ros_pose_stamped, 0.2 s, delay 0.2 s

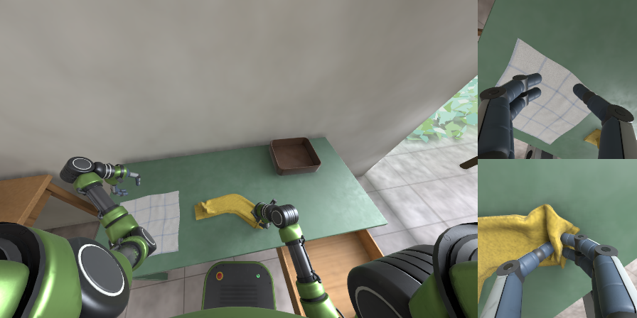R 351 -101 838, 3 3 -100, -64 -77 -4, 9, tips 0 -13 144, 12 13 146, -12 13 146. L 474 523 941, 0 0 -100, 71 -71 0, 45, tips 0 32 145, 12 -30 146, -12 -31 146. Base. Head 0 52. Camera 107 2 1636, 62 0 -79, 0 -100 0
right_pose: {position: {x: 0.3510, y: -0.1008, z: 0.8378}, orientation: {x: -0.940, y: 0.340, z: -0.007, w: 0.018}}
right_gripper: {position: 0.0088}
right_thumb: {thumb_x: 0.0000, thumb_y: -0.0127, thumb_z: 0.1445}
right_index: {index_x: 0.0115, index_y: 0.0130, index_z: 0.1461}
right_middle: {middle_x: -0.0115, middle_y: 0.0133, middle_z: 0.1460}
left_pose: {position: {x: 0.4743, y: 0.5228, z: 0.9406}, orientation: {x: -0.924, y: -0.382, z: 0.001, w: 0.000}}
left_gripper: {position: 0.0450}
left_thumb: {thumb_x: 0.0000, thumb_y: 0.0315, thumb_z: 0.1452}
left_index: {index_x: 0.0115, index_y: -0.0302, index_z: 0.1460}
left_middle: {middle_x: -0.0115, middle_y: -0.0309, middle_z: 0.1462}
base: {forward: 0.0000, left: 0.0000, turn_left: 0.000}
head: {pan: 0.001, tilt: 0.906}

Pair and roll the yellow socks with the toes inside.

right_pose: {position: {x: 0.3541, y: -0.0963, z: 0.8335}, orientation: {x: -0.941, y: 0.339, z: -0.005, w: 0.015}}
right_gripper: {position: 0.0004}
right_thumb: {thumb_x: 0.0000, thumb_y: -0.0072, thumb_z: 0.1459}
right_index: {index_x: 0.0115, index_y: 0.0060, index_z: 0.1467}
right_middle: {middle_x: -0.0115, middle_y: 0.0066, middle_z: 0.1467}
left_pose: {position: {x: 0.4745, y: 0.5226, z: 0.9407}, orientation: {x: -0.924, y: -0.382, z: 0.001, w: 0.000}}
left_gripper: {position: 0.0455}
left_thumb: {thumb_x: 0.0000, thumb_y: 0.0316, thumb_z: 0.1451}
left_index: {index_x: 0.0115, index_y: -0.0312, index_z: 0.1459}
left_middle: {middle_x: -0.0115, middle_y: -0.0312, middle_z: 0.1462}
base: {forward: 0.0000, left: -0.0001, turn_left: 0.000}
